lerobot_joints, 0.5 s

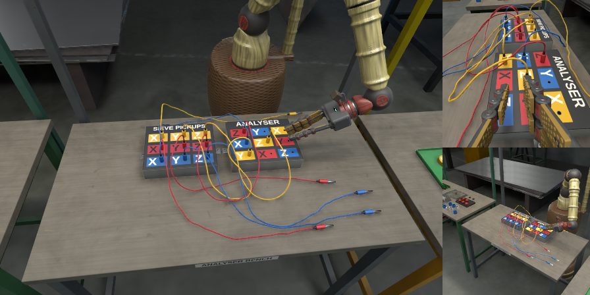R joints -33 23 37 86 -47 81 -29, 510 72 119, -1 -86 -51, -100 1 0, 24. Torso joints 184. Base. Camera 1162 -269 809, -66 10 -75, 11 99 3
{"j1.pos": -32.6, "j2.pos": 22.7, "j3.pos": 36.6, "j4.pos": 86.0, "j5.pos": -46.6, "j6.pos": 81.1, "j7.pos": -28.6, "grip.pos": 18, "t1.pos": 183.9, "forward.pos": 0.0, "left.pos": 0.0, "turn_left.pos": 0.0}

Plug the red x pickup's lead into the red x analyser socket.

{"j1.pos": -23.1, "j2.pos": 21.9, "j3.pos": 30.4, "j4.pos": 79.8, "j5.pos": -36.0, "j6.pos": 70.2, "j7.pos": -45.5, "grip.pos": 18, "t1.pos": 183.9, "forward.pos": 0.0, "left.pos": 0.2, "turn_left.pos": 0.0}
